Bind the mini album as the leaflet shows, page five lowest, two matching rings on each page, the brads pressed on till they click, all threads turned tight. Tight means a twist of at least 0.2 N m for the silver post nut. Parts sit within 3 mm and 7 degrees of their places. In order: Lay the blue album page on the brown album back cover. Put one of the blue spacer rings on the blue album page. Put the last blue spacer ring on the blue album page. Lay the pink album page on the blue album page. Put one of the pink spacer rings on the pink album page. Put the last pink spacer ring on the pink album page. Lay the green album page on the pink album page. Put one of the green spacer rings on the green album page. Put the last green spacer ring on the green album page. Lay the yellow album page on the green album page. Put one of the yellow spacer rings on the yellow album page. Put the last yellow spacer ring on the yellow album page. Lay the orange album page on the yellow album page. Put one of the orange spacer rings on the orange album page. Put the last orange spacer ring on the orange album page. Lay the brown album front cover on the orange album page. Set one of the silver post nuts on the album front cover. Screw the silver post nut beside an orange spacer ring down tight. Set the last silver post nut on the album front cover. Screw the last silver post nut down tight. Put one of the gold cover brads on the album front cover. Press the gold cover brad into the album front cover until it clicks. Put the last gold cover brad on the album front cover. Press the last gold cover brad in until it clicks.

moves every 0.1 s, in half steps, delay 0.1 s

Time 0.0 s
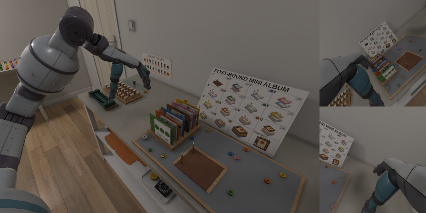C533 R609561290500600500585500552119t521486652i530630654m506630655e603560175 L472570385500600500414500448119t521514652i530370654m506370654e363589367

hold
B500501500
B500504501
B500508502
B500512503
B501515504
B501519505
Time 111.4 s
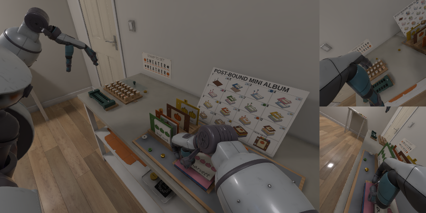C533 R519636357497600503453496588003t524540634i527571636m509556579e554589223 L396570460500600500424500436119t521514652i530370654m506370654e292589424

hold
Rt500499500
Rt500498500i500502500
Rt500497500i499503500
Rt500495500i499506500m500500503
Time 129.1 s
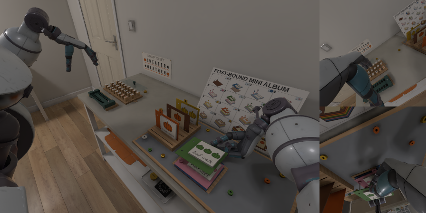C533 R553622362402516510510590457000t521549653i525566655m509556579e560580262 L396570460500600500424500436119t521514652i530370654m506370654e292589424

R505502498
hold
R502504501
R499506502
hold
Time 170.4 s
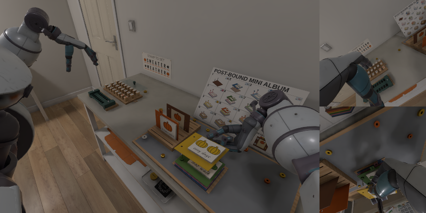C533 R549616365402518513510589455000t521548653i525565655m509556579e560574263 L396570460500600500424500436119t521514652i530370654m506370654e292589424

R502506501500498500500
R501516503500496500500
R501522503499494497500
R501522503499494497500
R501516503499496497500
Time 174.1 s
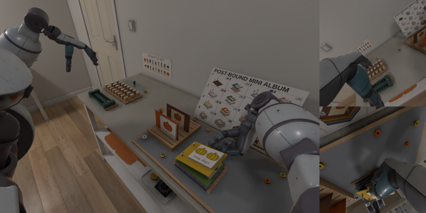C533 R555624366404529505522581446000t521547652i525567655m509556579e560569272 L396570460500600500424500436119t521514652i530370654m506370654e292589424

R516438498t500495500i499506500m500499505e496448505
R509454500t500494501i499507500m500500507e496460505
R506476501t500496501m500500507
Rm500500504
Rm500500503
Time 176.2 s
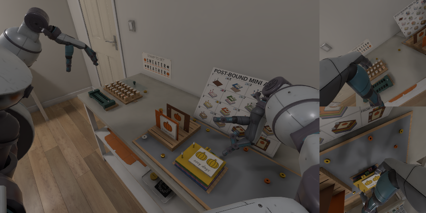C533 R559613366405531501526583451073t522494654i522622655m509554593e559561275 L396570460500600500424500436119t521514652i530370654m506370654e292589424

R500510524521472492500t500510500i500493499e494478524
R501510522523470493500t500510500e493470521
R499508522523470493500t500510499i500496499
R499512522523470493500t500510493i499493499
R501510522524470491500t501511487i499490496
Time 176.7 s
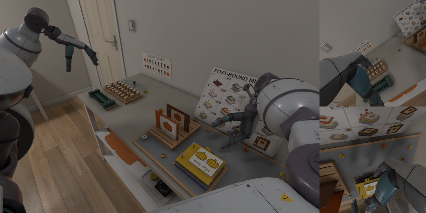C533 R559616371409538483541588477051t522511653i522610655m509554593e557558280 L396570460500600500424500436119t521514652i530370654m506370654e292589424

R501510522524470491500t502510484i501489490
R499508522523470493500t502506488i502490486
R499508522523470493500t501506492i503491485
R499510522523470493500t500508496i502491490e498498499
R499510522523470493500t500508497i502491495e499498502
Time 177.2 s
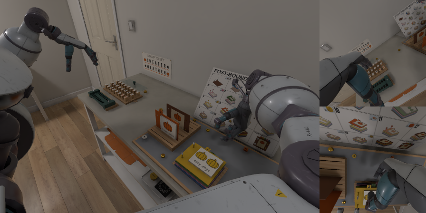C533 R560619377419549467549587508029t524524635i524592638m509554593e557559282 L396570460500600500424500436119t521514652i530370654m506370654e292589424

R497508521523470493500t500506499i501495499e500500500
R497508521525470494500t500499499i500500499m500500499e502504496
R500508520525470494500t500493501i500499500m499500500
R500510520523470493500t500496500i500496500
R497510521523470493500t500502500m500500501e503518493
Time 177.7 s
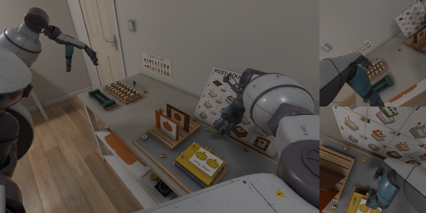C533 R560622382433561458547579540023t524526633i525587635m508554592e557560282 L396570460500600500424500436119t521514652i530370654m506370654e292589424

R498510519523470493500e504520491
R498510519523470493500t500505500i500499500
R498508519525470494500t500504500
R496508518525470494500t501500500i500498500
R497510516523470493500t501504498i501495498m500500497
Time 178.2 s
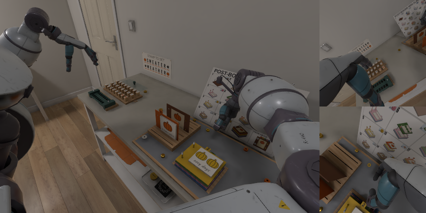C533 R561625387450574456537564567016t524532633i526583635m509554593e558565280 L396570460500600500423500436119t521514652i530370654m506370654e292589424

R498510519523472493500t500501500i500501500m500501500
R499510517523470493500t500503499i500499499m500500499
R499510517525470494500t500500501i500503501m500500502e504514486
R499510517525470494500m500500501e503514484
R499510517523470493500i500502501e502516486
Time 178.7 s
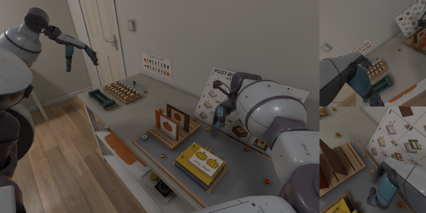C533 R561628392467586461519546587013t524534633i526581635m509554593e559569277 L396570460500600500423500436119t521514652i530370654m506370654e292589424

R499510517523470493500e502520486
R497512516522470495500e502524486
R498512514522470495500e502524486
R500510515523470493500
R500510515525470494500
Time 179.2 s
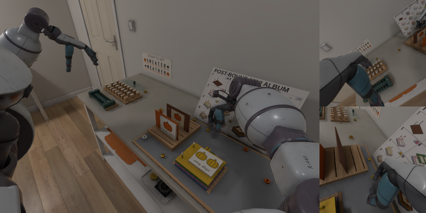C533 R561631396482595473496527596014t524534633i526583635m509554593e559574274 L396570460500600500424500436119t521514652i530370654m506370654e292589424

R500512515525470494500
R500512515523470493500
R500512515523470493500
R500512515522470495500
R501510513522472495500e499524493
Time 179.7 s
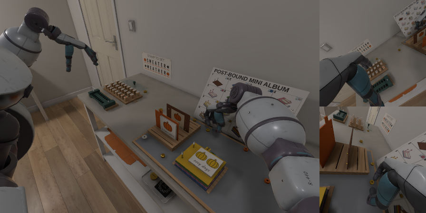C533 R562634401494599490470507595014t524534633i526583635m509554593e559582272 L396570460500600500424500436119t521514652i530370654m506370654e292589424

R500510511518474495500
R500506509515480496500
R499508506510486498500
R501504503505494498500
hold
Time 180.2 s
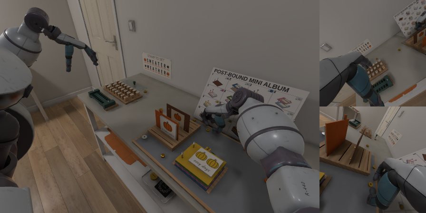C533 R562636404498600503453497588014t524534633i526583635m509554593e559587271 L396570460500600500424500436119t521514652i530370654m506370654e292589424

hold
hold
R492512507
R484524515
R485532513
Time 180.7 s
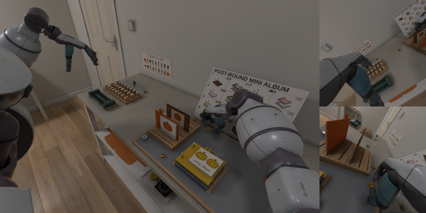C533 R560638406498600503453496588014t524534633i526583635m509554593e558588272 L396570460500600500424500436119t521514652i530370654m506370654e292589424

R493528506
R498518499
R500506500
hold
hold
Rt500502500i500498500
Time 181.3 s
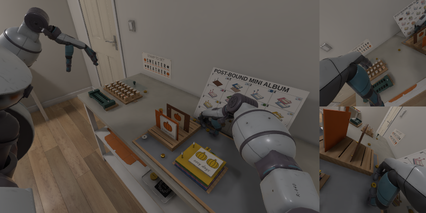C533 R560642407499600503453496588014t524534633i526583635m509554593e558590273 L396570460500600500424500436119t521514652i530370654m506370654e292589424

R499500502t500505500i500495500
hold
Ri501495500
Ri501495500
Ri501495500
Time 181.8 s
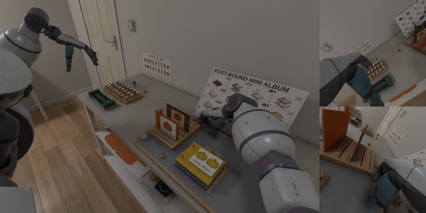C533 R559642407499600503453496588006t525539633i527576635m509554593e558590273 L396570460500600500424500436119t521514652i530370654m506370654e292589424

R500498500t499501500i500495500
R500496500t499503500i500495500
R500494500t500504500i501495500
R500492500t501500500i500499500
Rt501504498i501496497m500500498
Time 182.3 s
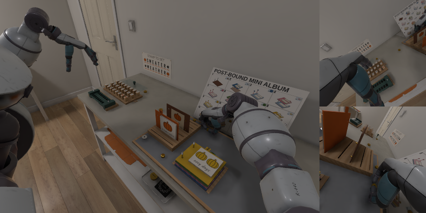C533 R559641407499600503453496588003t524540634i527571636m509554593e558589273 L396570460500600500424500436119t521514652i530370654m506370654e292589424

Rt501508496i501493495m500499496
Rt501511495i502490495
Rm500500496
R498496499t501512495i502489495m500500496
R497480497m500500496e503484497
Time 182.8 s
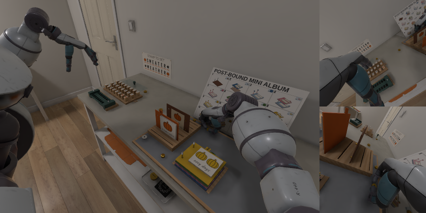C533 R559641407499600503453496588002t524540634i528571636m509554587e558589273 L396570460500600500424500436119t521514652i530370654m506370654e292589424

R493460490m500500496e505476489
R485438480e507466479
R477426468t502512494m500500496
R472416459
R465420451m500500496
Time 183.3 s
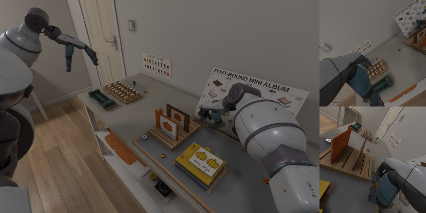C533 R555625401499600504453496588002t524540634i527571636m509554582e560581266 L396570460500600500424500436119t521514652i530370654m506370654e292589424

R457436441e505468441
R449458429e504476429
R444480420m500502499e501488421
R441502416e497500420
R447516423e494506425
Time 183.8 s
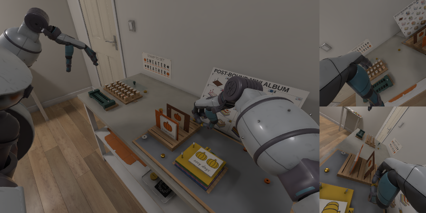C533 R542615382500600504453496588003t524540634i527571636m509556579e560576247 L396570460500600500423500436119t521514652i530370654m506370654e292589424

R453524435e493508433
R465524451e494508451
R475516467e495504467
R488510483
R495504496499498502500
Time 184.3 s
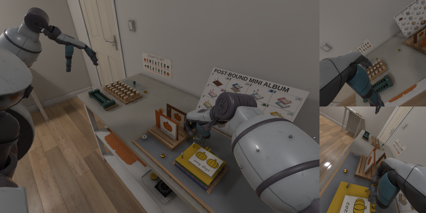C533 R533620371499600504453496588003t524540634i527571636m509556579e559578236 L396570460500600500423500436119t521514652i530370654m506370654e292589424

hold
hold
hold
R500504500
R500510500
R498512499
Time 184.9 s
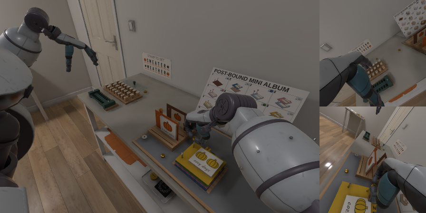C533 R533620371498600503453496588003t524540634i527571636m509556579e559578236 L396570460500600500424500436119t521514652i530370654m506370654e292589424

R499512497
R499510497
R500510500
R500508500
R500508500
